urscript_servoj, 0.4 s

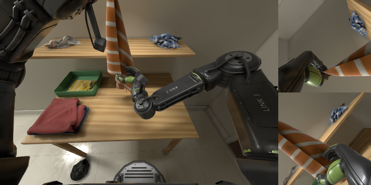R joints 102 15 -113 124 -2 -89 -157, 488 79 349, 58 82 0, 82 -58 0, 52, tips 15 13 124, 21 80 126, 4 81 126, -13 80 121, -28 83 109. L joints 105 31 -58 116 29 -75 -21, 515 77 638, 95 32 8, -30 94 -17, 0, tips 12 -38 123, 19 -48 125, 4 -46 125, -13 -47 121, -28 -49 110. Torso joints 396. Base. Head 0 46. Camera 104 1 606, 70 0 -72, 0 -100 0
servoj([1.7805, 0.2630, -1.9785, 2.1598, -0.0346, -1.5518, -2.7393]) # right
rq_move(116) # right
set_thumb([0.015, 0.013, 0.124]) # right
set_index([0.021, 0.080, 0.126]) # right
set_middle([0.004, 0.081, 0.126]) # right
set_ring([-0.013, 0.080, 0.121]) # right
set_little([-0.028, 0.083, 0.109]) # right
servoj([1.8278, 0.5489, -1.0131, 2.0322, 0.5023, -1.3106, -0.3696]) # left
rq_move(255) # left
set_thumb([0.012, -0.038, 0.123]) # left
set_index([0.019, -0.048, 0.125]) # left
set_middle([0.004, -0.046, 0.125]) # left
set_ring([-0.013, -0.047, 0.121]) # left
set_little([-0.028, -0.049, 0.110]) # left
set_torso([0.396])
set_base([0.000, 0.000, 0.0000])
set_head([-0.0012, 0.8001])

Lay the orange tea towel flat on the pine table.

servoj([1.7776, 0.2485, -1.9742, 2.1305, -0.0299, -1.5369, -2.7401]) # right
rq_move(115) # right
set_thumb([0.015, 0.012, 0.124]) # right
set_index([0.021, 0.080, 0.125]) # right
set_middle([0.004, 0.081, 0.125]) # right
set_little([-0.027, 0.083, 0.110]) # right
set_thumb([0.017, -0.055, 0.117]) # left
set_index([0.019, -0.036, 0.120]) # left
set_middle([0.005, -0.041, 0.122]) # left
set_ring([-0.012, -0.047, 0.122]) # left
set_little([-0.028, -0.050, 0.110]) # left
